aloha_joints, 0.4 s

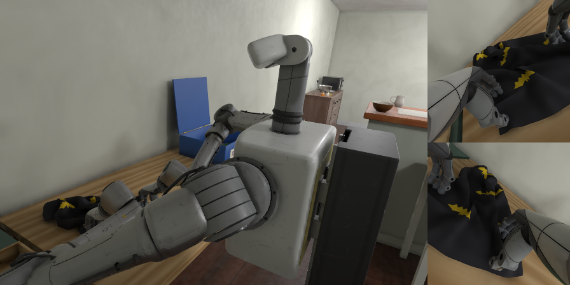R joints 74 53 -109 123 19 -68 116, 576 -145 797, 2 0 -100, 100 -3 2, 53, tips 12 13 134, 25 82 136, 6 83 135, -11 81 131. L joints 48 37 -72 114 19 -79 79, 598 55 796, 1 0 -100, -99 14 -1, 49, tips 12 -13 134, 25 -77 135, 6 -79 135, -11 -77 132. Torso joints 691. Base. Camera -96 616 1426, 45 -84 -31, -87 -49 7
[0.846, 0.650, -1.263, 1.991, 0.335, -1.386, 1.381, 0.47, 0.012, -0.013, 0.134, 0.025, -0.077, 0.135, 0.006, -0.079, 0.135, -0.011, -0.077, 0.132, 1.289, 0.923, -1.908, 2.144, 0.339, -1.184, 2.023, 0.51, 0.012, 0.013, 0.134, 0.025, 0.082, 0.136, 0.006, 0.083, 0.135, -0.011, 0.081, 0.131, 0.691, 0.000, 0.000, 0.000]

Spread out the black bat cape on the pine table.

[0.842, 0.649, -1.266, 1.987, 0.326, -1.381, 1.383, 0.33, 0.014, -0.020, 0.134, 0.025, -0.070, 0.135, 0.006, -0.071, 0.135, -0.011, -0.068, 0.132, 1.286, 0.922, -1.908, 2.141, 0.336, -1.183, 2.025, 0.37, 0.014, 0.020, 0.134, 0.025, 0.073, 0.136, 0.006, 0.075, 0.135, -0.011, 0.073, 0.131, 0.691, 0.000, 0.000, 0.000]
